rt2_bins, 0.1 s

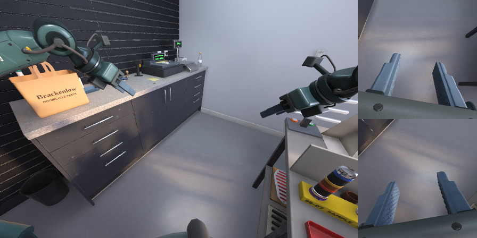R 490 -252 325, 56 27 -78, 43 -90 -1, 54. L 510 254 368, 58 -27 -77, -43 -90 0, 46. Base. Head 7 34. Camera 116 11 526, 82 10 -56, 13 -99 0

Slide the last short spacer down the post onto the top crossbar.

0 128 128 128 128 128 128 130 128 128 128 128 128 128 149 114 120 133 128 128
